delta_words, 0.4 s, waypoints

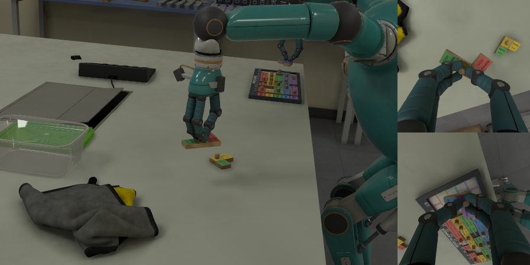R 389 457 2085, 0 100 0, 86 0 -51, 2, tips 0 -10 146, 12 10 147, -12 10 147. L 37 415 1082, 0 100 0, 61 0 79, 2, tips 0 10 145, 12 -9 147, -12 -10 147. Base. Camera 539, 2 36 93, 100 -7 0

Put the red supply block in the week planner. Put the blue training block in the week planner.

R right 24 down 28 away 7 ccw 11 close 2t500502499i500498499m500499499 L left 1 tipaway 0 close 2t500498499i500502499m500500499 B500500500
